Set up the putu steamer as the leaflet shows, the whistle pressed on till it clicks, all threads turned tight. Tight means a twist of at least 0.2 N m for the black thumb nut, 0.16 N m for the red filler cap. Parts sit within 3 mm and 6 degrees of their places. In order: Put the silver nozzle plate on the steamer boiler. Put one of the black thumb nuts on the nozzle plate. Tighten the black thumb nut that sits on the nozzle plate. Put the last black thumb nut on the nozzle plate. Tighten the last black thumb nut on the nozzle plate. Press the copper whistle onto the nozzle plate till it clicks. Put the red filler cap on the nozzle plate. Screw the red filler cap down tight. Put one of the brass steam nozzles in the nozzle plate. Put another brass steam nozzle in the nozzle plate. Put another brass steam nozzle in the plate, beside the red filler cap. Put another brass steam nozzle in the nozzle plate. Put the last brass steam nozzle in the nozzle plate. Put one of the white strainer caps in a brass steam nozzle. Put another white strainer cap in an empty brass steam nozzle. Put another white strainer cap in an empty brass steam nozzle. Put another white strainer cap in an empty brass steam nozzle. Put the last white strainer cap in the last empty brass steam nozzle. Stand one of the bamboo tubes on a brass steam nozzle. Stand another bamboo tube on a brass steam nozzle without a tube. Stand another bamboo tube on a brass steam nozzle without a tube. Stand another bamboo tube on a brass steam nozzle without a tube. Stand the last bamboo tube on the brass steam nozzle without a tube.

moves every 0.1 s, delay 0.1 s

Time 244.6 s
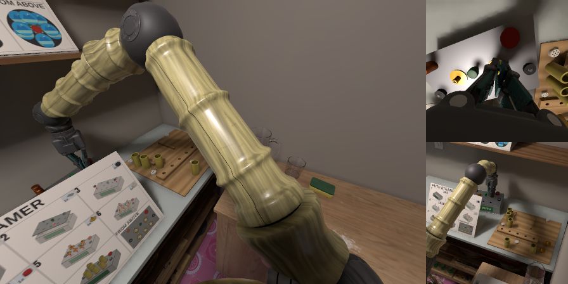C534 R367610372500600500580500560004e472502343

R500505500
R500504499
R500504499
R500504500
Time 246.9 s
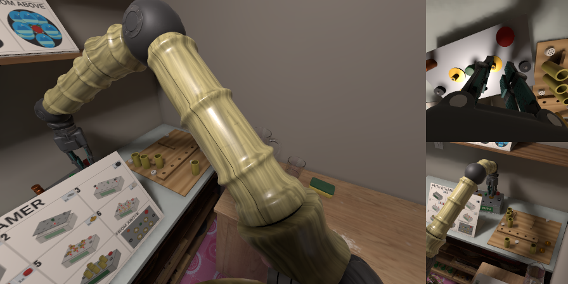C534 R371605375500600500580500560026e476499344

R540500530e532494519
R544504534
R544505534
R543505533
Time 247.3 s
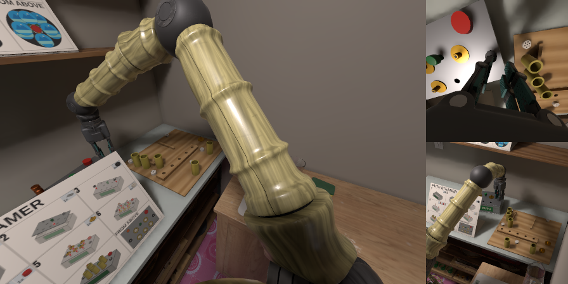C534 R390607389500600500580500560026e490496352

R543504532e533499518
R544504534e534500518
R544505534e532501515
R543505533e531502514
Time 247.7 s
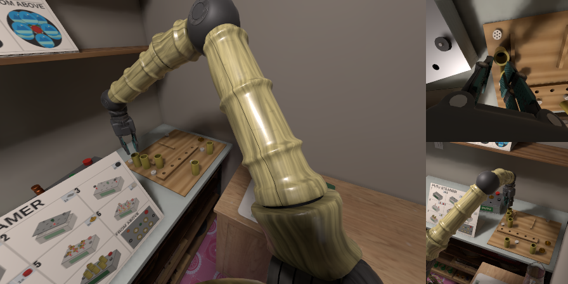C534 R409609404499600500580501560026e505496359

R542504532e531503513
R544504533e531504513
R544505533e531505513
R544505534e530506512
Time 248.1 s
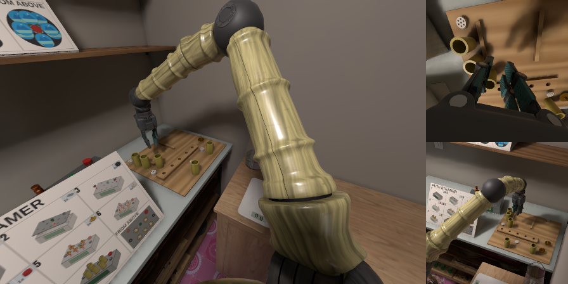C534 R426611417500600500580501560026e516498364

R543504533e530507511
R543504533e529507510
R543504533e528508510
R543505533e528509510
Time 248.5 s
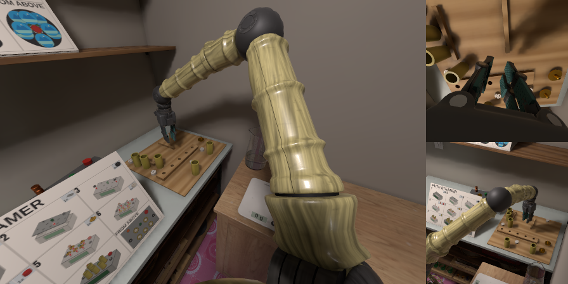C534 R445613432500600500580501561026e530501369

R543505533e528510509
R544504533e527511508
R543504533e525512508
R543505533e524513508
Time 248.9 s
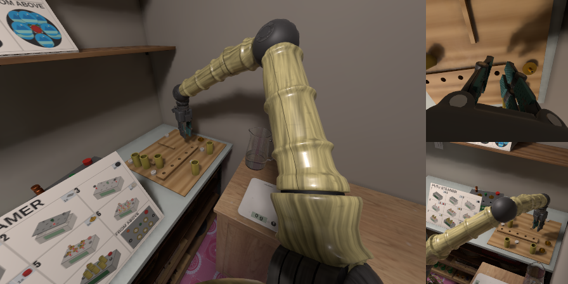C534 R467615449499600499580501561026e545507374

R542507532e522514508
R533513525e515514508
R521516516e508512507
R510511508
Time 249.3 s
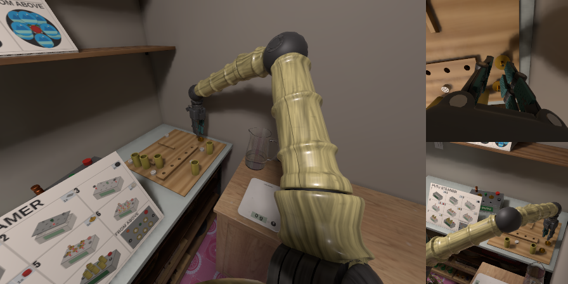C534 R480620459500600499580501560026e552512377

hold
hold
hold
hold
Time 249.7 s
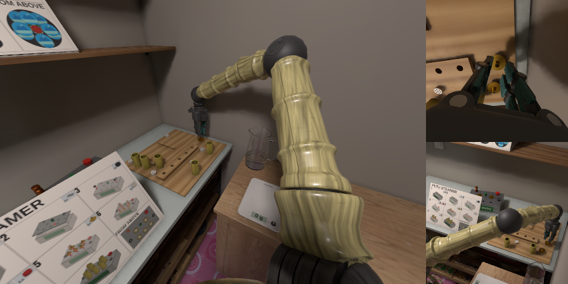C534 R482622461500600500580500560026e553514378

hold
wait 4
R499499499
hold
hold
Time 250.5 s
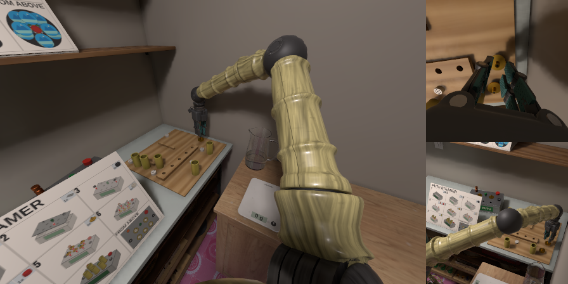C534 R482622461500600500580500560026e553514378

hold
R500511499
R500521500
R500522500
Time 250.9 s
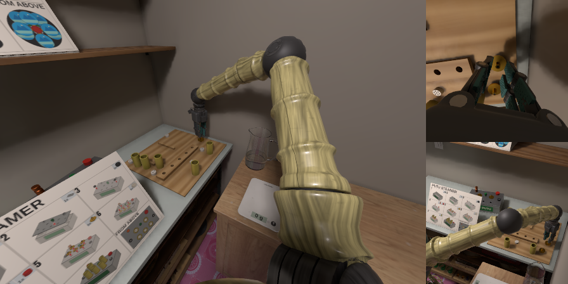C534 R482626461500600500580500560026e552515380

R499515500
R499508499
hold
hold
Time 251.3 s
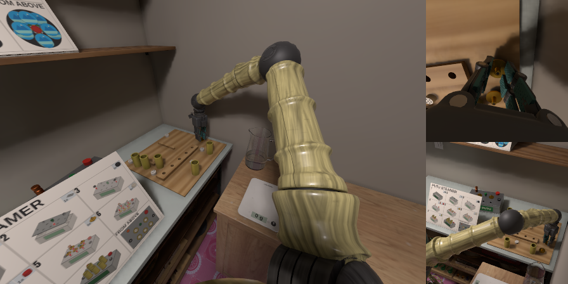C534 R482631461500600500580500560026e550517381

R500499499500500500474
hold
hold
hold
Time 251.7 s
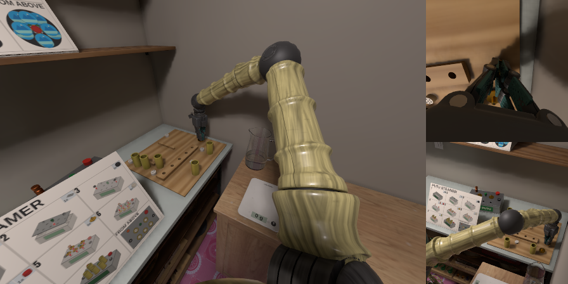C534 R482631461500600500580500560005e551517381

hold
hold
R497489497
R493480493e502490494
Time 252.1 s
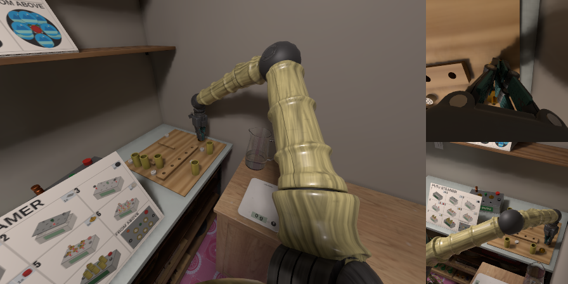C535 R481630460500600500580500560005e551516380

R483479482e497486492
R473483472e490483490
R466485466500499500500e485481489
R465485464500499500500e484481488
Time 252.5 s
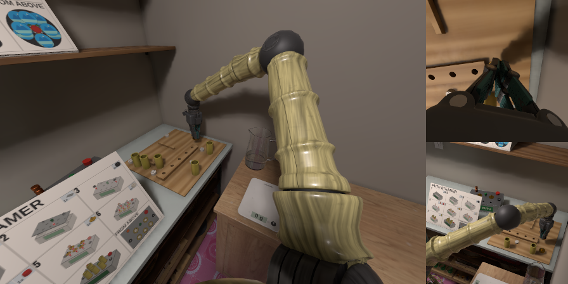C534 R473623451500600500580500561005e549511377

R465484464e483482488
R464484463499499500500e483484488
R464484464e482484488
R465485464500499500500e481484488
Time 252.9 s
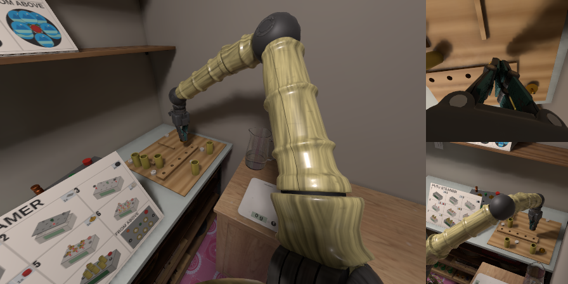C534 R456615434500600500579500562005e539501370

R464485463500499500500e481485487
R464485464
R464486464499499500500
R464487463
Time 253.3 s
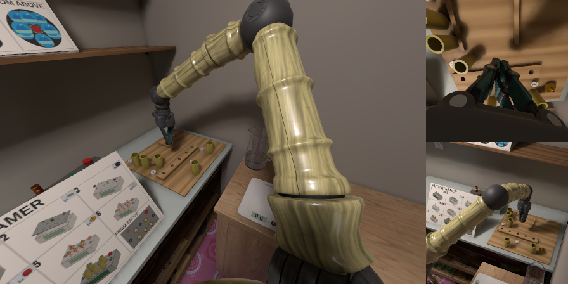C534 R440609418501600500578499563005e529494364

R464490463500499501500e478490488
R463491463500499501500e478492489
R464494463499499500500e475493488
R463495462499499500500e473494486
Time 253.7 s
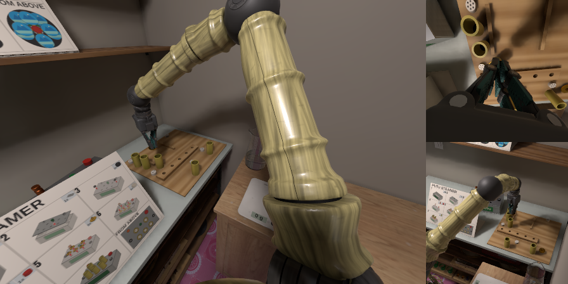C534 R424605401500600500577500564005e518490358

R463497462500499500500e473495486
R464498462500499500500e472496486
R463500462e471497486
R463500462500499501500e471499486
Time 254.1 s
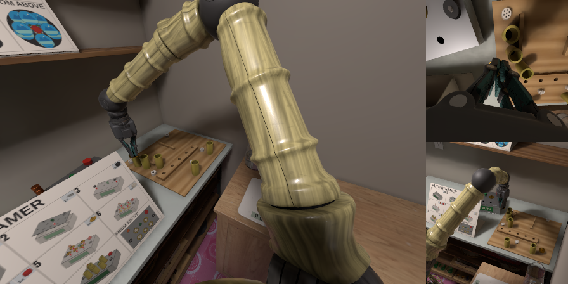C534 R408605385501600500576499565005e505488351

R463499462
R463499462500499500500
R463500463499499500500
R464501463499499501500e472504487
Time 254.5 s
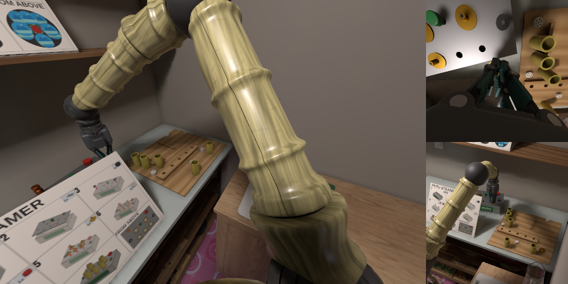C534 R393604370501600500575499566005e495487345

R468503467500499501500e475505488
R474505472
R482509481
R490511491
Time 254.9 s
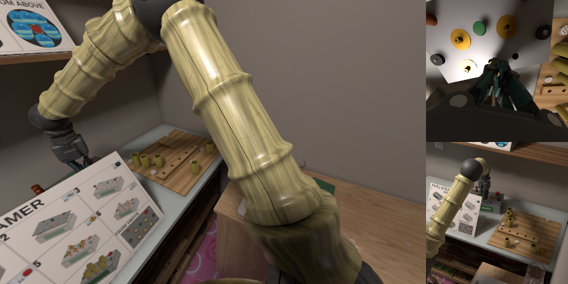C534 R380606357500600500574500567005e483489339

R497508497
hold
hold
hold
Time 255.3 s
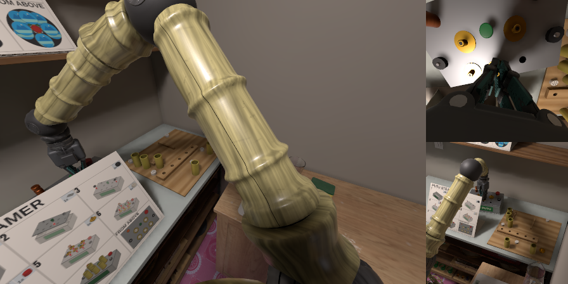C534 R379609355500600500574500567005e480491338

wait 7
R501500500
hold
hold
hold
R500501500
R500503500
